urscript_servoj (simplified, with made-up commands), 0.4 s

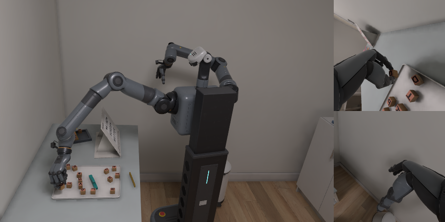R joints 103 38 -62 93 -107 95 -106, 497 86 331, 0 0 -100, 100 0 0, 96, tips 17 -13 122, 29 106 123, 6 107 125, -18 107 121. L joints -1 123 -115 77 -33 32 -115, -156 754 72, -21 -19 -96, 82 -57 -6, 7, tips 16 -30 123, 25 -62 125, 6 -44 68, -13 -40 60. Torso joints 626. Base. Camera -1255 694 959, 85 -32 -42, -32 -94 8
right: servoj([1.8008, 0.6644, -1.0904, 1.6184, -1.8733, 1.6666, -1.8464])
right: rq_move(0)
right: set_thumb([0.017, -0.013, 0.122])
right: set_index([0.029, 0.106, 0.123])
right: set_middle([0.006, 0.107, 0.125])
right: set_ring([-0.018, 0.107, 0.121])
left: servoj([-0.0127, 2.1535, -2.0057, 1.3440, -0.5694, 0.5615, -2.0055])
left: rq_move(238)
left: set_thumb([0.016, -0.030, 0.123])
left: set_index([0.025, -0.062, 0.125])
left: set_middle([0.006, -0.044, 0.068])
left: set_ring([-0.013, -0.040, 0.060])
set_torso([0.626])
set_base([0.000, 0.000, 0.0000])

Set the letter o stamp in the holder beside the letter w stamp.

left: servoj([-0.1164, 2.2104, -1.6344, 1.3216, -0.7308, 1.0091, -1.4072])
left: rq_move(255)
left: set_thumb([0.018, -0.040, 0.120])
left: set_index([0.024, -0.052, 0.122])
left: set_middle([0.006, -0.044, 0.063])
left: set_ring([-0.013, -0.041, 0.058])
set_base([0.000, 0.000, -0.0005])
